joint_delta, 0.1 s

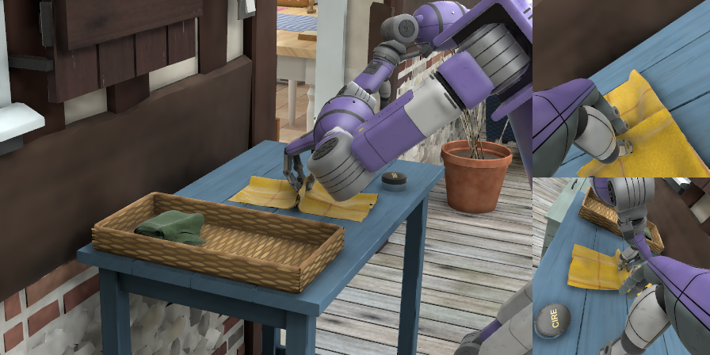R joints 89 79 -68 126 98 -54 -28, 397 -204 923, 0 0 -100, 37 93 0, 76, tips 15 1 124, 21 92 125, 4 92 125, -13 93 122. L joints 76 19 -73 110 14 -97 79, 483 -12 819, 2 0 -100, -99 -10 -2, 0, tips 15 -34 124, 23 -48 125, 4 -49 125, -13 -47 122. Torso joints 404. Base. Camera -190 1675 1450, 39 -86 -32, -91 -41 1

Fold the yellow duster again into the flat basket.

R499500499500499501500500t500500500i500501500m500500500r500500500 L533498527541539442491500t501481493i497511495m500505498r500500500 B500500500
